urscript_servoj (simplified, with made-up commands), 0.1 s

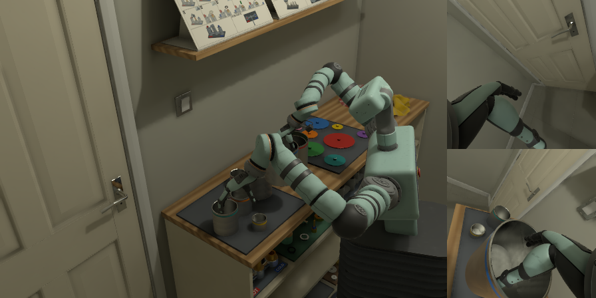R joints 133 58 -88 118 -112 82 -130, 445 -25 265, -6 -2 -100, 94 32 -6, 81, tips 25 -6 104, 19 101 98, 4 99 105. L joints 119 104 -74 100 123 -120 96, 472 467 365, 0 0 -100, -80 -61 0, 81, tips 13 10 103, 18 -89 104, 3 -90 105. Torso joints 185. Base. Camera 119 1462 1168, 31 -81 -50, -94 -33 -6
right: servoj([2.3213, 1.0078, -1.5370, 2.0632, -1.9482, 1.4258, -2.2654])
right: rq_move(0)
right: set_thumb([0.025, -0.006, 0.104])
right: set_index([0.019, 0.101, 0.098])
right: set_middle([0.004, 0.099, 0.105])
left: servoj([2.0790, 1.8153, -1.2973, 1.7368, 2.1462, -2.0911, 1.6668])
left: rq_move(0)
left: set_thumb([0.013, 0.010, 0.103])
left: set_index([0.018, -0.089, 0.104])
left: set_middle([0.003, -0.090, 0.105])
set_torso([0.185])
set_base([0.000, 0.000, 0.0000])

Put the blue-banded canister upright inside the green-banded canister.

right: servoj([2.3845, 1.0472, -1.5433, 1.9719, -1.8912, 1.5114, -2.3559])
right: set_thumb([0.014, -0.023, 0.096])
right: set_index([0.021, 0.109, 0.092])
right: set_middle([0.003, 0.119, 0.094])
left: servoj([2.0789, 1.8137, -1.2976, 1.7362, 2.1458, -2.0912, 1.6676])
